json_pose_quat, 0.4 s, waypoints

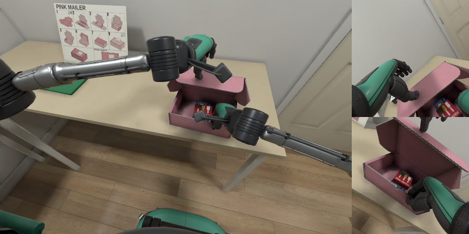R 453 -43 844, 9 15 -98, 99 4 10, 0, tips 15 41 123, 20 53 126, 4 52 124, -12 49 121, -27 50 109. L 536 19 1022, 47 -16 -87, -83 26 -50, 57, tips 15 -12 125, 21 -84 125, 4 -84 125, -13 -85 122, -28 -87 109. Base. Head 12 45. Camera 132 16 1285, 60 15 -79, 20 -98 -3
{"right": {"position": [0.453, -0.043, 0.844], "rotation": [0.020, -0.687, -0.721, -0.085], "gripper": 0.000, "thumb": [0.015, 0.041, 0.123], "index": [0.020, 0.053, 0.126], "middle": [0.004, 0.052, 0.124], "ring": [-0.012, 0.049, 0.121], "little": [-0.027, 0.050, 0.109]}, "left": {"position": [0.536, 0.019, 1.022], "rotation": [0.151, -0.571, 0.779, -0.210], "gripper": 0.057, "thumb": [0.015, -0.012, 0.125], "index": [0.021, -0.084, 0.125], "middle": [0.004, -0.084, 0.125], "ring": [-0.013, -0.085, 0.122], "little": [-0.028, -0.087, 0.109]}, "base": [0.000, 0.000, 0.000], "head": [0.208, 0.787]}

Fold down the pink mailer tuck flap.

{"right": {"position": [0.453, -0.042, 0.836], "rotation": [0.023, -0.688, -0.720, -0.081], "thumb": [0.015, 0.048, 0.120], "index": [0.020, 0.048, 0.124], "middle": [0.004, 0.051, 0.123], "ring": [-0.012, 0.048, 0.120]}, "left": {"position": [0.563, 0.016, 0.977], "rotation": [0.147, -0.570, 0.781, -0.207], "gripper": 0.068, "thumb": [0.015, -0.001, 0.124], "little": [-0.027, -0.086, 0.109]}}
